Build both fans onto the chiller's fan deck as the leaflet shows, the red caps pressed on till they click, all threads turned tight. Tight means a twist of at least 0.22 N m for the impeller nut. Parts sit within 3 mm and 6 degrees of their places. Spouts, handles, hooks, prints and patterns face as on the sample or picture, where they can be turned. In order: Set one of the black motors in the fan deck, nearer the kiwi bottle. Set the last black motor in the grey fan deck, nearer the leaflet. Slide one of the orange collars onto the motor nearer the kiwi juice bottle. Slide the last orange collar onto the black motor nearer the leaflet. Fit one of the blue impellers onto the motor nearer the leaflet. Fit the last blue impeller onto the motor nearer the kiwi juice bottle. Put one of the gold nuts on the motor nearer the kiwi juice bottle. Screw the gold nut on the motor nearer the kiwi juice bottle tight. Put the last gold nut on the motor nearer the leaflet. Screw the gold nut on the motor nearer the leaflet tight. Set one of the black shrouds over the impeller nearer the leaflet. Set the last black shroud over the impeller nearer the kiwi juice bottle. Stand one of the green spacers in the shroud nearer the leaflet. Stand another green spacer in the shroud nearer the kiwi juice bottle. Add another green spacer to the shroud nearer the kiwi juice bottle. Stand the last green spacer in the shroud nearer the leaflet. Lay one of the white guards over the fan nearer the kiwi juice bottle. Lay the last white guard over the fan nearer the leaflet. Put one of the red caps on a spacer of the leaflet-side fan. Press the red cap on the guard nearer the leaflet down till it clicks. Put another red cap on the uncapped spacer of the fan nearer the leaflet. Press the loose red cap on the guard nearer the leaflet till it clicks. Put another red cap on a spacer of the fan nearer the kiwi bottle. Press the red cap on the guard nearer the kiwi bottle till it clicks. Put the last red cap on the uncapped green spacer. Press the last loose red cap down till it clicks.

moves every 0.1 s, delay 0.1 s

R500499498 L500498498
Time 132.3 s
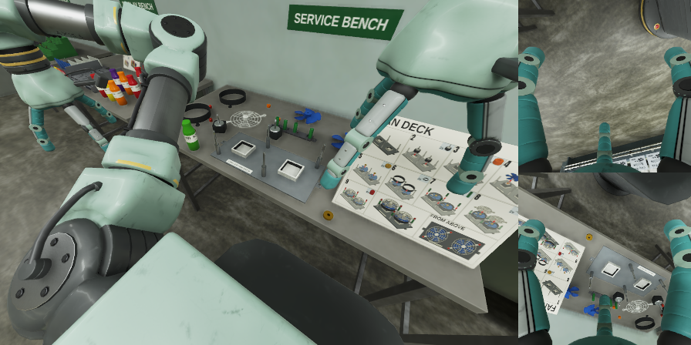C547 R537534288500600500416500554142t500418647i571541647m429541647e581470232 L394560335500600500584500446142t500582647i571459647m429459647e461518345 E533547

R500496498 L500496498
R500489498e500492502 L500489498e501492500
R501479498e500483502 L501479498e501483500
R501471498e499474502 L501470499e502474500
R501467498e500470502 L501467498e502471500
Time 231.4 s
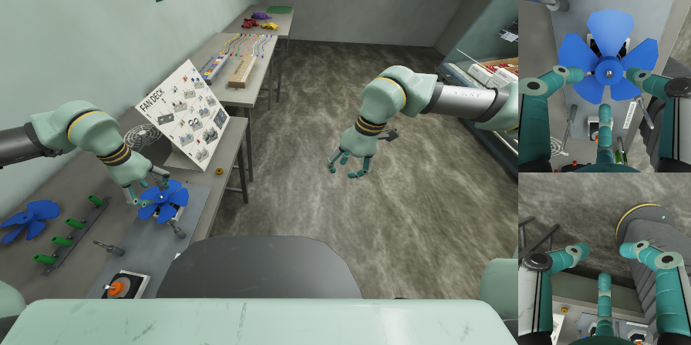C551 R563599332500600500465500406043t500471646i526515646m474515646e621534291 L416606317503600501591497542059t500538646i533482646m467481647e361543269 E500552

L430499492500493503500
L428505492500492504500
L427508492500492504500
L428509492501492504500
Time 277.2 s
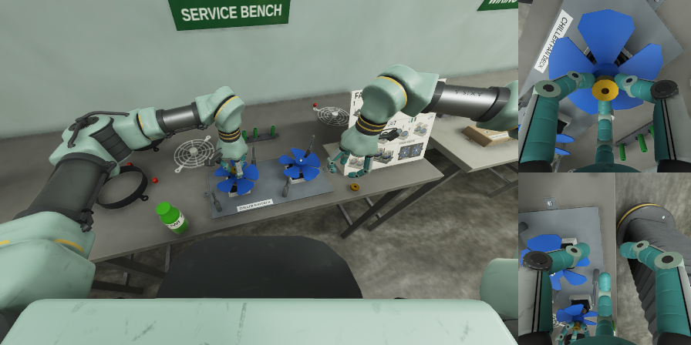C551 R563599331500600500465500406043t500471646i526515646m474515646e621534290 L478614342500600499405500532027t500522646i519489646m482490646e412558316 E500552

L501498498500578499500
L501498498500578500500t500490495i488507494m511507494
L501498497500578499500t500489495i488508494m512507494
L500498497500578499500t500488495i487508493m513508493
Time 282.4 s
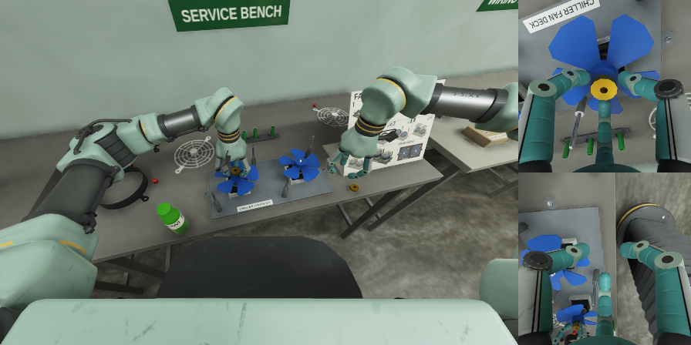C552 R563600331500600500465500406043t500471646i526515646m474515646e621534291 L477614342500600499420500440035t500524647i522487647m478487646e413566315 E500552

L499499498500477500500t500496500i495503500m504502500
L499499499t500499499i498501499m501500500
Lt500495498i493504497m506503498
Lt500492496i488506494m510506495
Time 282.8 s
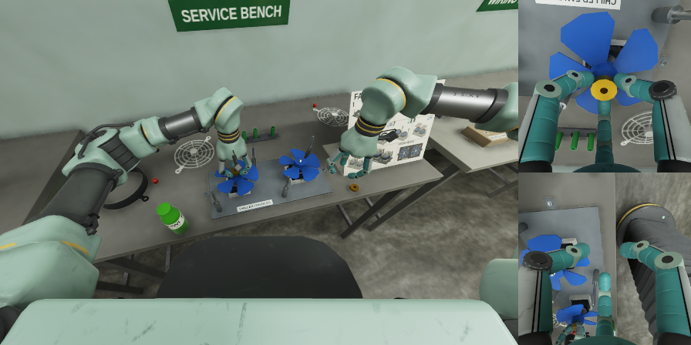C551 R563600331500600500465500406043t500471646i526515646m474515646e621534291 L478614341500600499433499426030t500522647i521489647m480488647e413567315 E500552

Lt500490496i486507493m512508494
hold
L499498499501503500500
L499498499501523500500
L499498499501545500500e498490502
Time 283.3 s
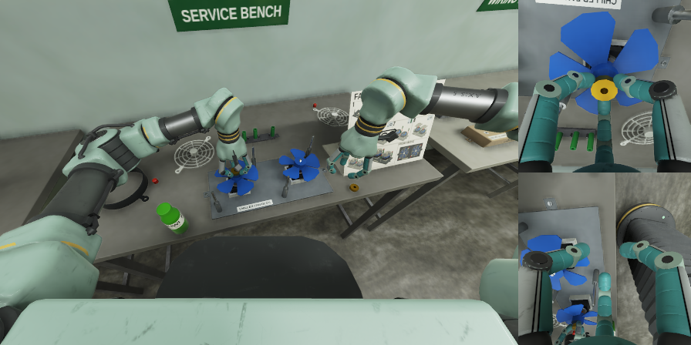C551 R563600331500600500465500406043t500471646i526515646m474515646e621534291 L478614341500600499430500429027t500520646i519489646m481489646e413567315 E500552

L499498500500564500500i489507495m510506495
L499498500500573500500
L499498500500576500500
L499498500500577499500
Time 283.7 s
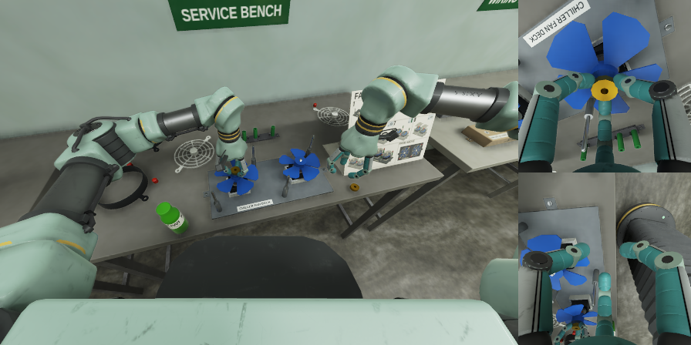C551 R563599331500600500465500406043t500471646i526515646m474515646e621534291 L478614342500600500400499491027t500520646i519489646m481489646e413561316 E500552

L499498499500578499500
L500498499500578499500
L500498500500578499500i488508494m511506494
L500498500500578500500t500489495i487509493m513507493
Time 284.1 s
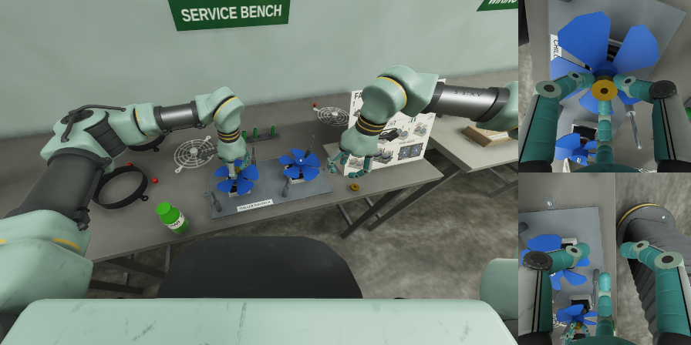C551 R563599331500600500465500406043t500471646i526515646m474515646e621534291 L478614342500600499426500567027t500520646i519489646m481489646e412554317 E500552

L500498499500578500500t500488495i485510492m515508493
L500498499500578500500t500487494i484511491m515509492
L500498499500578499500
L500498498500578499500
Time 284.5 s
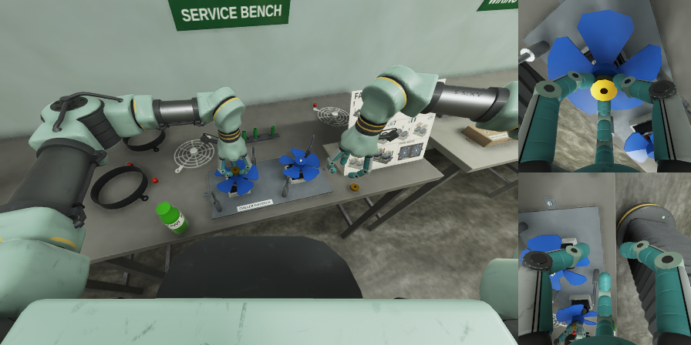C551 R563599331500600500465500406043t500471646i526515646m474515646e621534291 L478614342499600499489501599026t500520646i519489646m481489645e412549317 E500552

L500498498500579499500
L500498498500579499500
L500498498500578499500
L500498498500578499500
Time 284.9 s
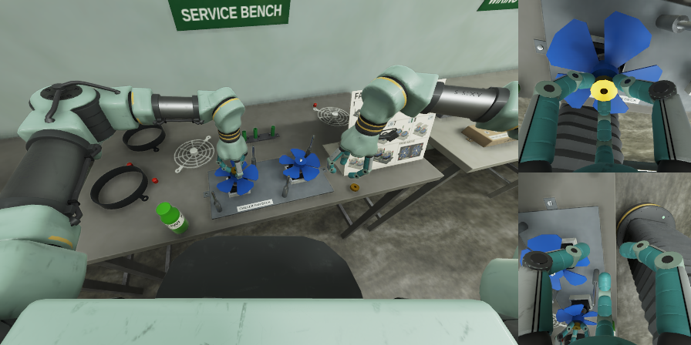C552 R563599331500600500465500406043t500471646i526515646m474515646e621534290 L478614342500600499574500568026t500520646i519489646m481488646e413542317 E500552

L500498498500578500500
L500498498500578500500
L500498498500578500500
L499498498500578499500
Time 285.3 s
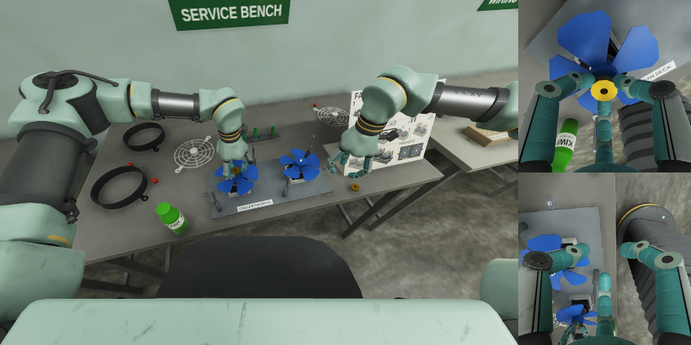C552 R563599331500600500465500406043t500471646i526515646m474515646e621534290 L478614342500600499600500502026t500520646i519489646m481489646e414539317 E500552

L499498498500579499500
L499498498500579499500
L499498498500578500500
L499498498500578500500t500488495i485512492
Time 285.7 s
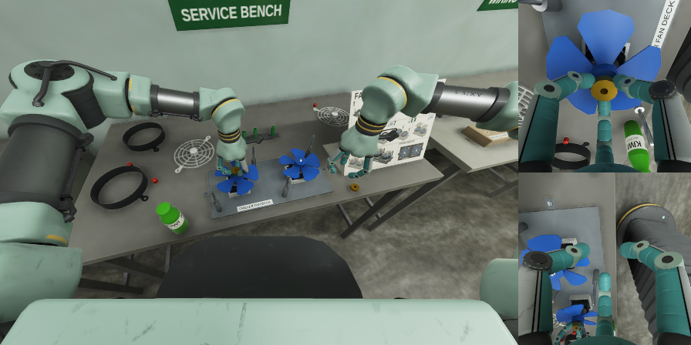C552 R563599331500600500465500406043t500471646i526515646m474515646e621534290 L478614341500600499561500421026t500520646i519489646m481489646e415533317 E500552

L499498498500578500500
L499498498500574499500t500492497i491508496m510506496
Lt500497499i497502499m503502499
L499498498500519500500t500501500i500499500m499500500
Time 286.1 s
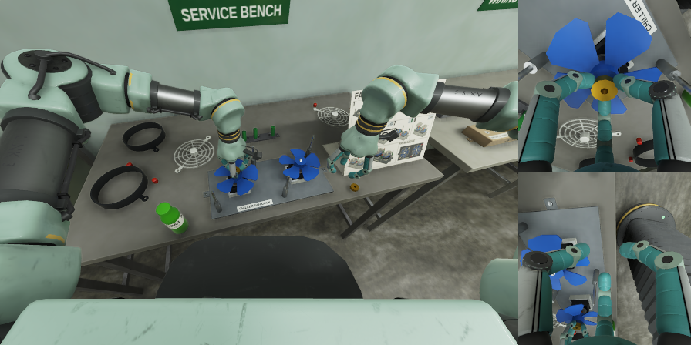C552 R563599331500600500465500406043t500471646i526515646m474515646e621534290 L478614341500600499496499400027t500520646i519489646m481489646e416531317 E500552

L499498498500482500500t500502500i502499500m498499500
L499499499500454500500t500503499i503499499m498498499e497511501
L499499499500437500500t500504499i503499499m498498499
L498499499500429500500t500503500
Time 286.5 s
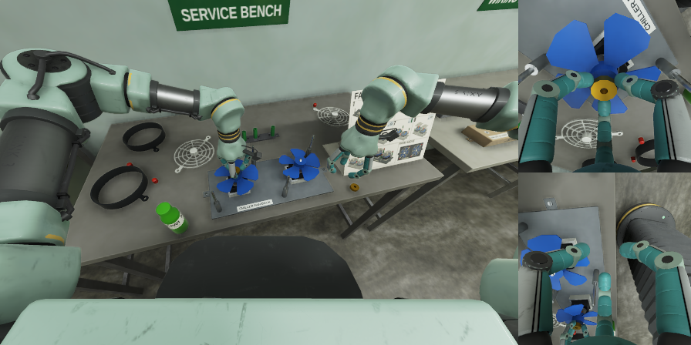C551 R563599331500600500465500406043t500471646i526515646m474515646e621534290 L478614341500600499510499401032t500523646i521488646m478487646e416531317 E500552

L498499499500426501500t500503500i502499500m499500500
L498499499500425501500t500502501i502499501m499500501
L499499499500425500500t500502501m499500501
L499498499500425500500t500502501m499500501
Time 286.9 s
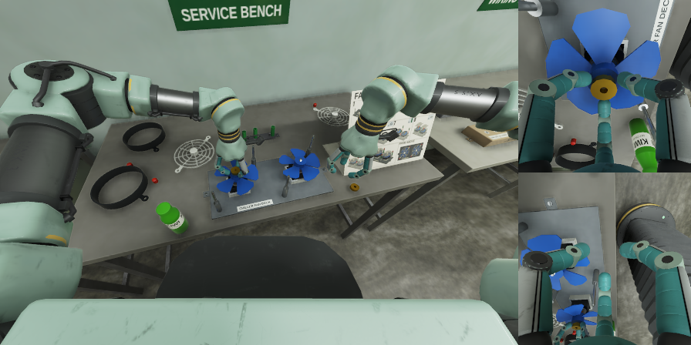C552 R563599331500600500465500406043t500471646i526515646m474515646e621534290 L478614342500600499583500444038t500527646i524486646m477486646e414535317 E500552

L500499498500425500500
L499499498500425501500
L499499499500425501500
L499499499500425501500
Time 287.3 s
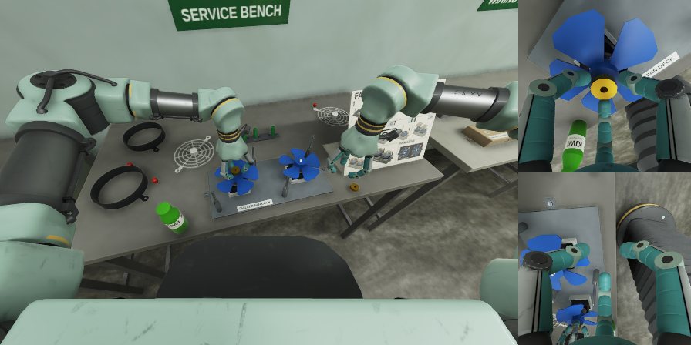C551 R563599331500600500465500406043t500471646i526515646m474515646e621534291 L478614341500600499598500520040t500528647i524486647m476486647e413539317 E500552

L499498499500425500500
L499498499500425500500
L499499499501425500500
L499499499500425501500
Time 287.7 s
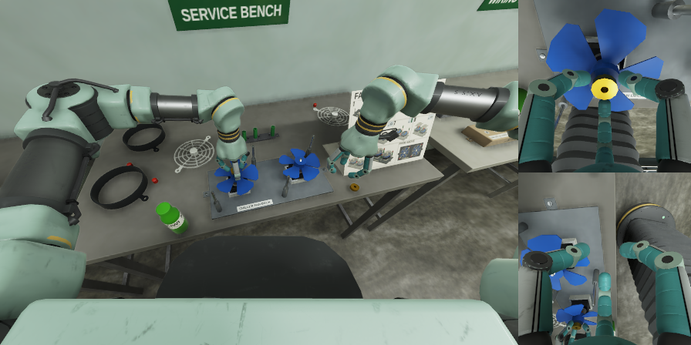C552 R563599331500600500465500406043t500471646i526515646m474515646e621534290 L478614342500600499554501584040t500528647i524486647m476486647e412544317 E500552

Re498500502 L499499498500425501500e500521500
L499499499500425501500
L499499499500425500500
L499499499500425500500
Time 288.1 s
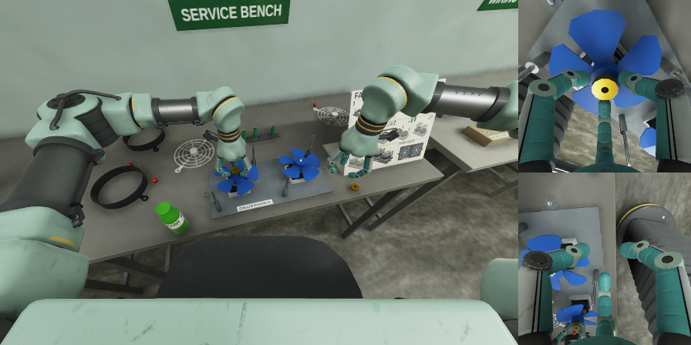C551 R563599331500600500465500406043t500471646i526515646m474515646e621533290 L478614342500600499487501599040t500528647i524486647m476486647e412548317 E500552

L499498499500425500500
L500498498500425501500
L500499498500425501500
L500499498500425501500
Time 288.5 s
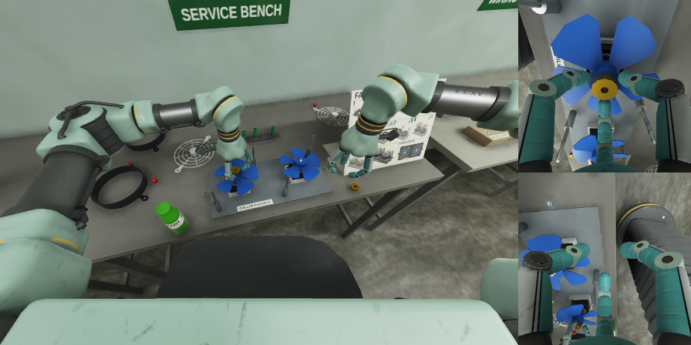C551 R563599331500600500465500406043t500471646i526515646m474515646e621533290 L478613342500600499420500560040t500528647i524486647m476486647e412554317 E500552

L499499499500425500500
L499499499500425500500
L499499499500425500500
L499499498500427500500t500496500i496502500m504502500
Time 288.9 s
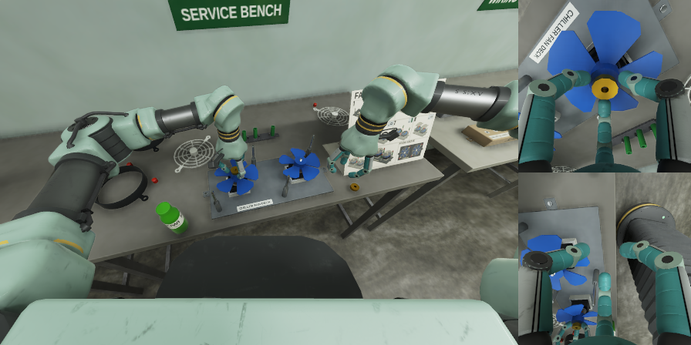C551 R563599331500600500465500406043t500471646i526515646m474515646e621533290 L478613342500600499401500485040t500528647i524486647m476486647e412560316 E500552

L499499499500441500500t500495500i496503500
L499499499500458500500t500495500i496503500m504502500
L499499499500477500500t500495500i496503500m504503500
Lt500497499i495503498m505503498
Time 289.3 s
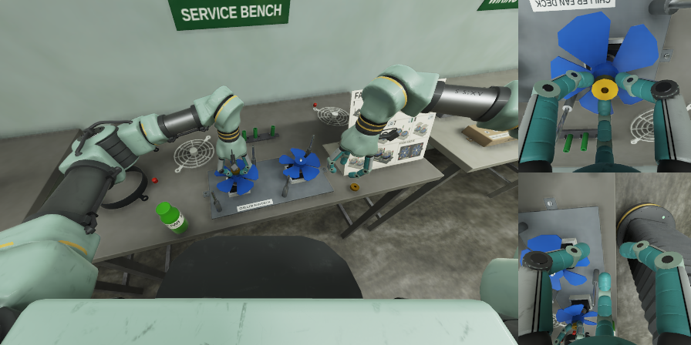C551 R563599331500600500465500406043t500471646i526515646m474515646e621533290 L478613342500600499427500431031t500523647i520488647m479488647e413565315 E500552

Lt500493497i491505496m509506496
Lt500490496i488506494m512508494
hold
Lt500491496
